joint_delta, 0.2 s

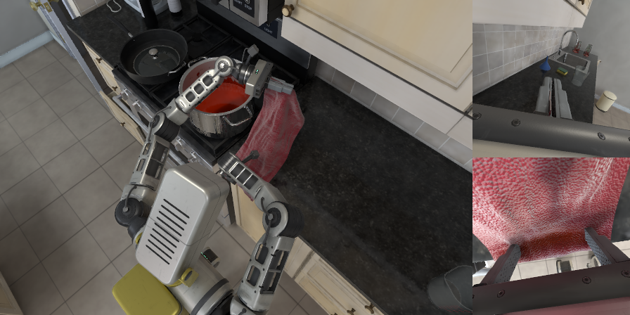R joints 119 -13 -116 82 -74 64 88, 428 125 936, 31 1 -95, 3 -100 0, 99. L joints 99 34 -62 57 -44 58 133, 617 107 1289, 37 -93 -10, -93 -37 1, 2. Torso joints 359. Camera 68 -254 1996, 33 38 -86, 70 -71 -5

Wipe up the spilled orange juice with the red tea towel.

R498500499501499497501500 L500500500500500499500498
